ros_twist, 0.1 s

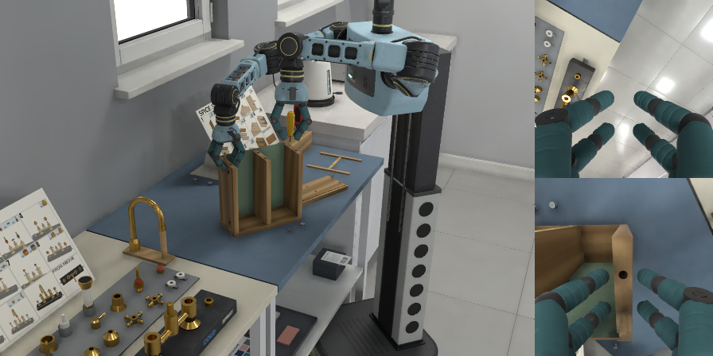R 556 -5 1060, 0 -1 -100, 99 16 -1, 26, tips 19 -21 132, 19 21 131, -19 22 132, -19 -21 131. L 474 327 1271, 8 18 -98, -96 28 -3, 18, tips 19 17 131, 19 -17 131, -19 -17 131, -19 17 131. Base. Camera 1009 1743 1869, -29 -86 -43, -95 32 0

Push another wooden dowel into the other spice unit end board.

right_twist: {linear: {x: -0.003, y: 0.000, z: -0.119}, angular: {x: 0.00, y: 0.00, z: 0.00}}
right_gripper: {position: 0.026}
right_thumb: {thumb_x: 0.000, thumb_y: 0.000, thumb_z: 0.000}
right_index: {index_x: 0.000, index_y: 0.000, index_z: 0.000}
right_middle: {middle_x: 0.000, middle_y: 0.000, middle_z: 0.000}
right_ring: {ring_x: 0.000, ring_y: 0.000, ring_z: 0.000}
left_twist: {linear: {x: 0.000, y: 0.000, z: 0.000}, angular: {x: 0.00, y: 0.00, z: 0.00}}
left_gripper: {position: 0.017}
left_thumb: {thumb_x: 0.000, thumb_y: 0.000, thumb_z: 0.000}
left_index: {index_x: 0.000, index_y: 0.000, index_z: 0.000}
left_middle: {middle_x: 0.000, middle_y: 0.000, middle_z: 0.000}
left_ring: {ring_x: 0.000, ring_y: 0.000, ring_z: 0.000}
cmd_vel: {linear: {x: 0.000, y: 0.000}, angular: {z: 0.00}}
